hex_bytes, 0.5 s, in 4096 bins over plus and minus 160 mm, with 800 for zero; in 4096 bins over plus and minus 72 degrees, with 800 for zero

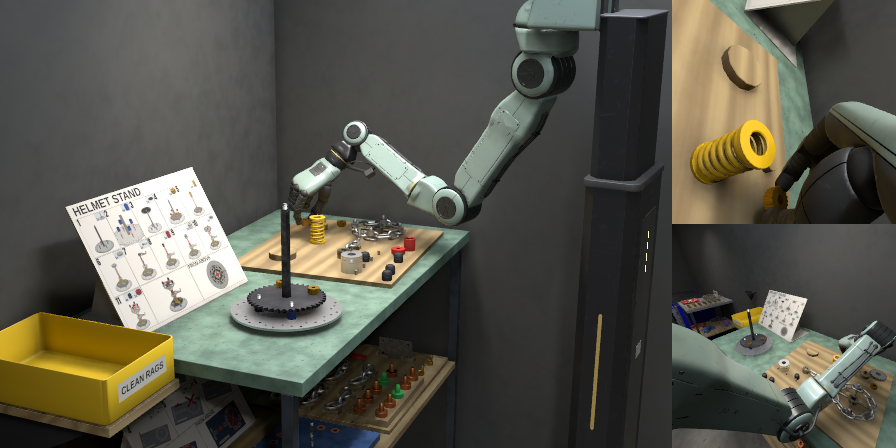R -84 699 2530, -23 94 25, -81 -4 -59, 8, tips 19 37 148, 21 76 150, 8 53 85, -13 49 75. Camera 763, 0 27 96, 100 0 0

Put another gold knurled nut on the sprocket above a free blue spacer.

A87A883E47B97F1764FFF8058078017FF7F98038018027BF80080F7C4
